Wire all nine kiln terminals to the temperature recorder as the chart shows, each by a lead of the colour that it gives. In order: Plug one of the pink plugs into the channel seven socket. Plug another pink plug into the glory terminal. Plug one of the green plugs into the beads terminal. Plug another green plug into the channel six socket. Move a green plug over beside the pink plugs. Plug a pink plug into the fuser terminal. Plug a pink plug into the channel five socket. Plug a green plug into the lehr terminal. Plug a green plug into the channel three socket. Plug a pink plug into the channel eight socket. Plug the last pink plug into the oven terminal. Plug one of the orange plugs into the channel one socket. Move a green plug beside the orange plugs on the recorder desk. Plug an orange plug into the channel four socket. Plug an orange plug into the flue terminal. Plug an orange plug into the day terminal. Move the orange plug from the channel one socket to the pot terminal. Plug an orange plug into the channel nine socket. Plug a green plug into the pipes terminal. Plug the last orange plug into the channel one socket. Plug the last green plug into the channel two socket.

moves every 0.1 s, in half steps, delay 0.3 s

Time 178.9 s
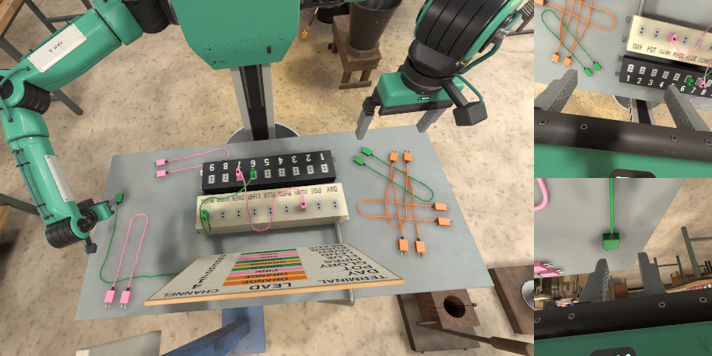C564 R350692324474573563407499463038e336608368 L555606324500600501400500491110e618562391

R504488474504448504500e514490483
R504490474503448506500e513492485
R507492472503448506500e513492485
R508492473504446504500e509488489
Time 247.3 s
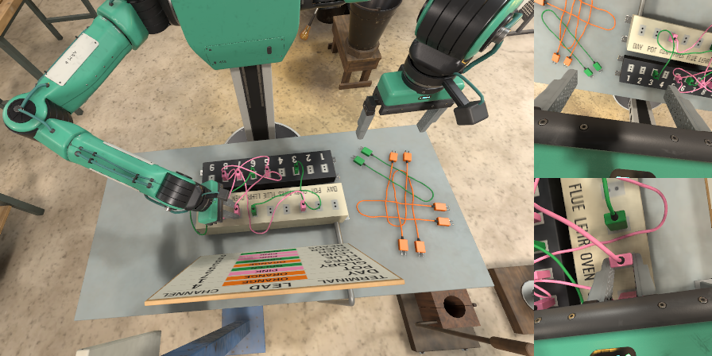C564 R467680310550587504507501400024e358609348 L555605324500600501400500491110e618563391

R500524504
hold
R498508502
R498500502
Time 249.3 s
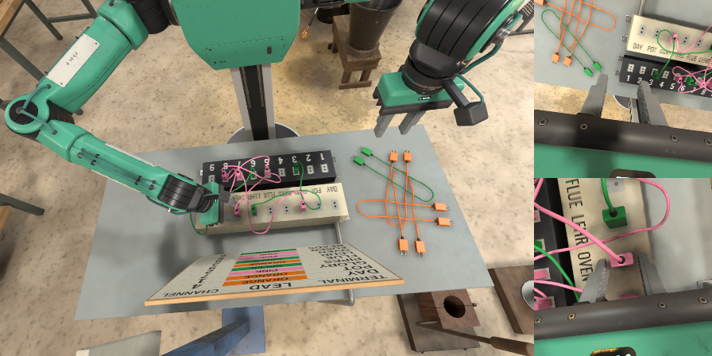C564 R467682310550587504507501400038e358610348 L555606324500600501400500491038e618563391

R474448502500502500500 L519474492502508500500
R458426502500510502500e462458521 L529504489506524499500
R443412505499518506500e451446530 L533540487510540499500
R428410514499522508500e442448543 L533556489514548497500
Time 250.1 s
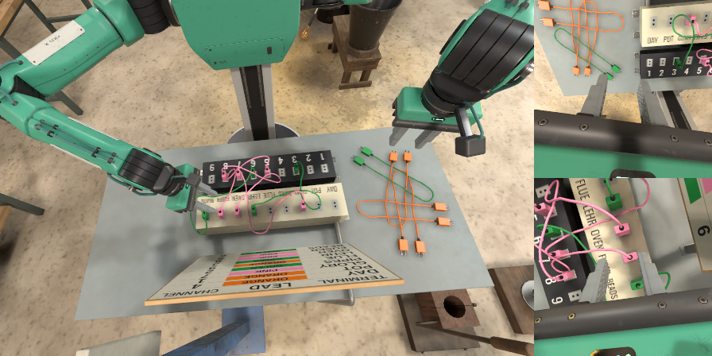C564 R451659312546589497493500400038e346598356 L564612320503599510403500524038e618566389

R394446539505534512500 L523544494511550491500
R396450539507534513500 L521542492511550491500
R394450539507534511500 L523540492509550489500
R392452540505532510500 L523538492507550487500
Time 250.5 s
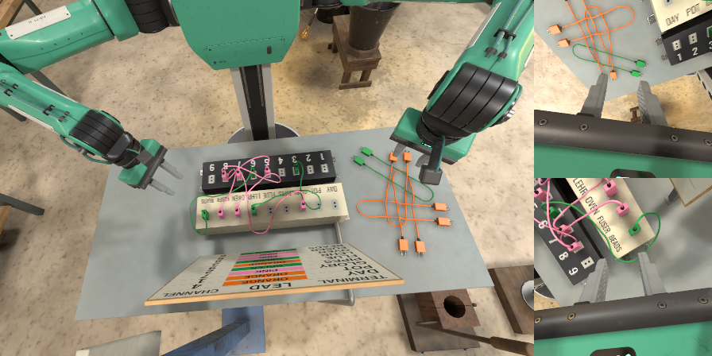C564 R432647318538592488470500405038e331590373 L569621318511598517416500555038e617569385

R390452542505530509500 L523538492507550487500e489504485
R398458539505524507500 L521538492507550487500
R408466536505518507500 L521536490505550486500
R425476529504510504500 L521538488503550486500
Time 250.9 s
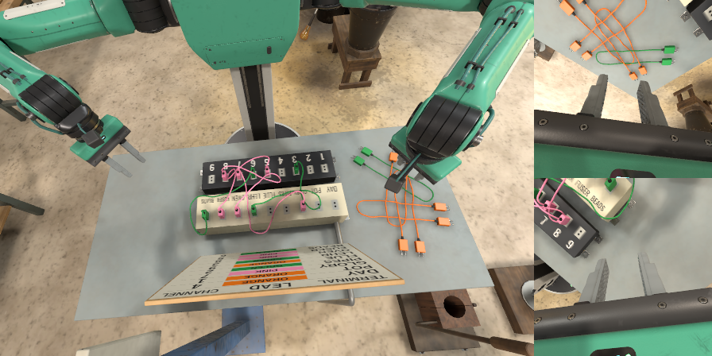C564 R405635328525595483444500417038e320589393 L575632315528595517448500585038e615573381

R446486523504504502500 L521536488501548484500
R471492513 L521536488499548484500
L521538488499550486500e506508505
R500498502 L521538488499550486500e509508509
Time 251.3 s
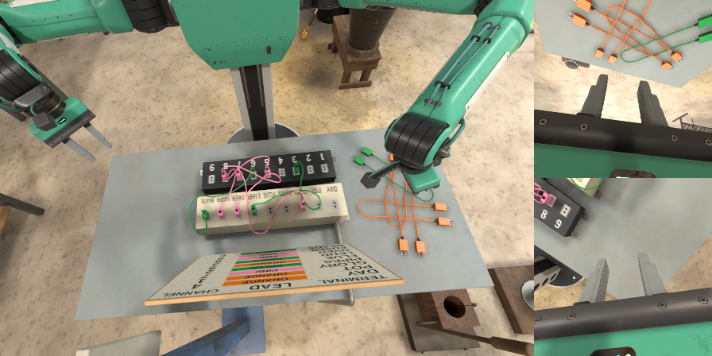C564 R387628334521596483435500424038e314591412 L579641313542590507484500599038e614574380

L519534488497550486500e509506511
L515536487495550486500
L515534485493550487500
L515536485491550487500
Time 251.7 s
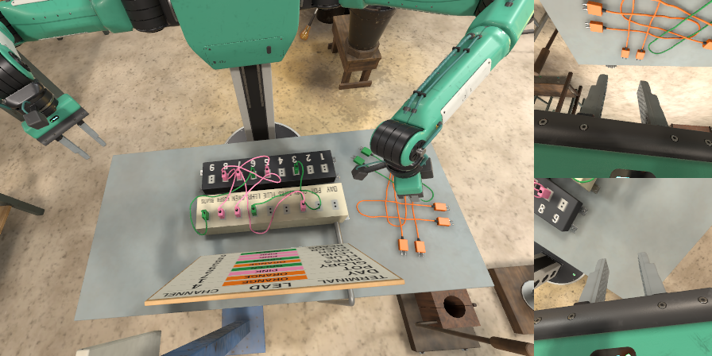C564 R384628335520597484435501424038e314592415 L584649309552585489522499597038e616576381

L515538485491550487500
L515538485491550489500
L516538483489550491500
L514540483487550491500e532544547
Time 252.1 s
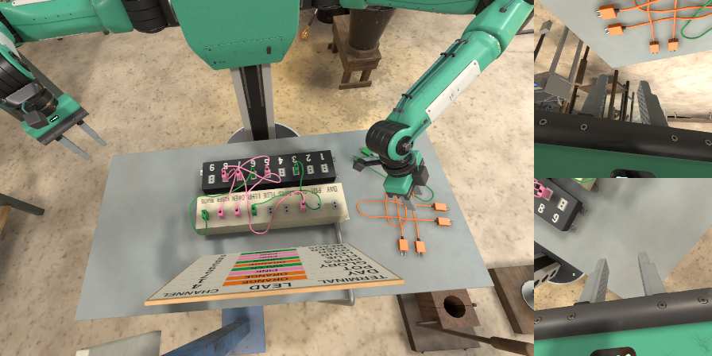C564 R384627335520597484435501424038e314592415 L587658306551578464558500582038e619579386

L513542485487550493500e530544549
L513542485486550495500e528536551
Re501500494 L514542483484550495500e524540548
Re500496496 L516546483484550497500e518538544
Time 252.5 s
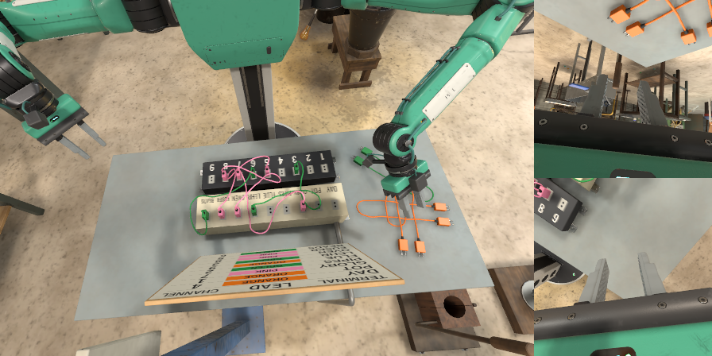C564 R384628335520597484435501424038e314592415 L590667302538571441584499554038e625586394

L516550483484550499500
L514554479484550499500
R500500502 L512558477486546501500
L508558479492530501500
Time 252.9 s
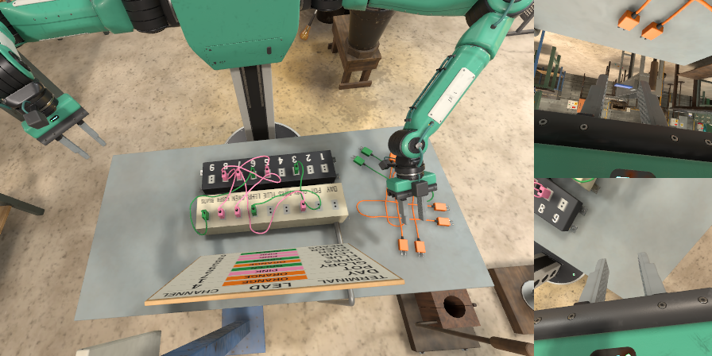C564 R384627335520597484435501424038e314592415 L593677297514562423598500517038e631594404

L504552482496514502500
L499528490
L500508498
hold
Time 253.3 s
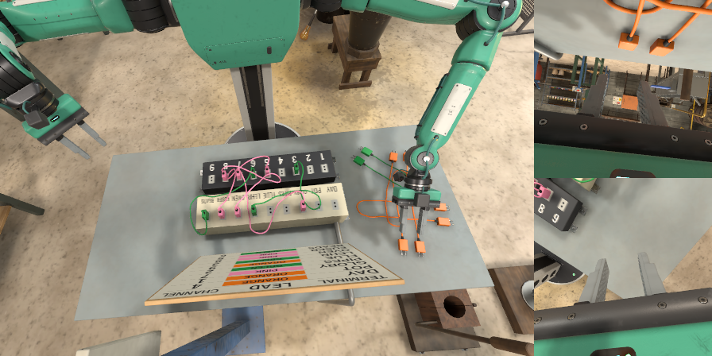C564 R384628335520597484435501424038e314592415 L595690293491556418599499489038e631604407

hold
hold
hold
hold
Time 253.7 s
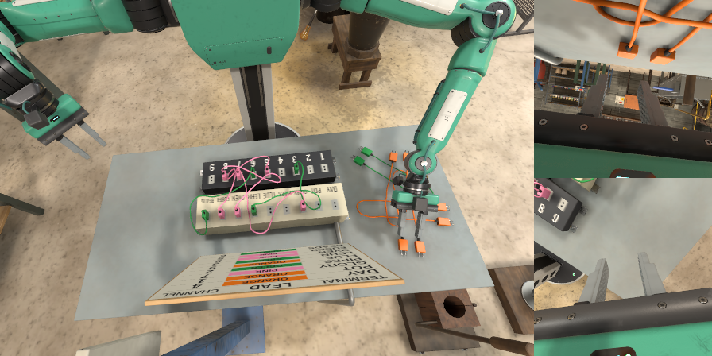C564 R384628335520597484435501424038e314592415 L595693292490555417599500488038e630608406

L500496502
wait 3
L501514492500502500500
L500532482
L498540482502500500500
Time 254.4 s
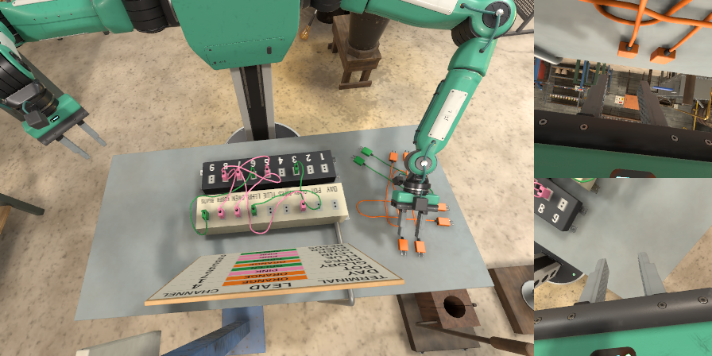C564 R384628335520597484435501424038e314592415 L595693292490555417599500488038e630607406

L497536486
L497528490
L499520494
L498510496
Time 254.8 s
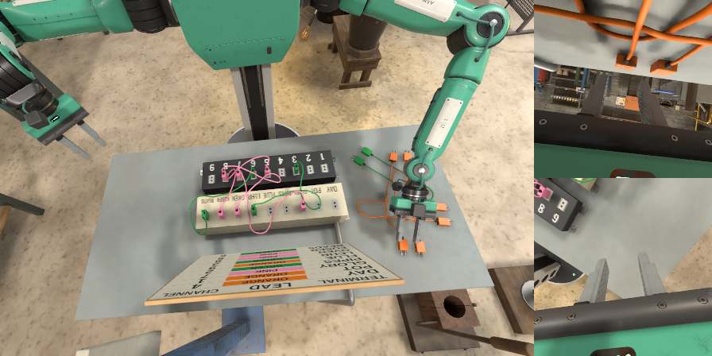C564 R384628335520597484435501424038e314592415 L594699288489556418599500487038e628612402

L500506498
hold
hold
L500498502500500500462
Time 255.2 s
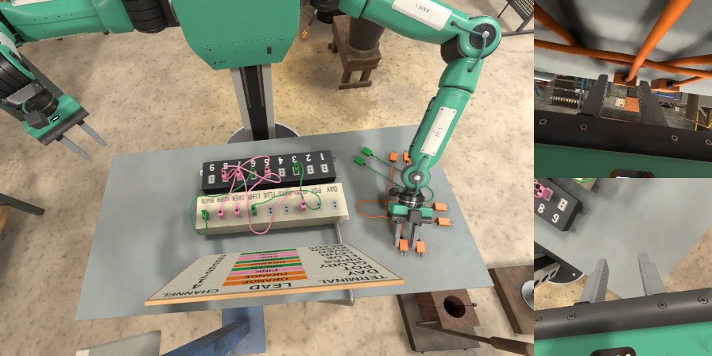C564 R384628335520597484435501424038e314592415 L594704286490556418599500487038e626616400

hold
hold
hold
hold
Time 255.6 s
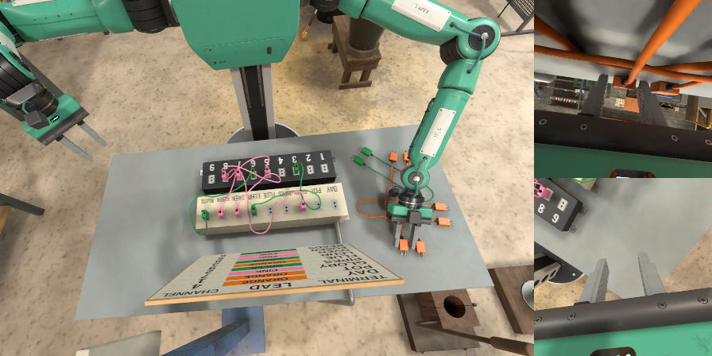C564 R384628335520597484435501424038e314592415 L594704286490556418599500487028e626617400

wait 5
L499474490
L499452472
L497448440502498500500
L496456409504496500500
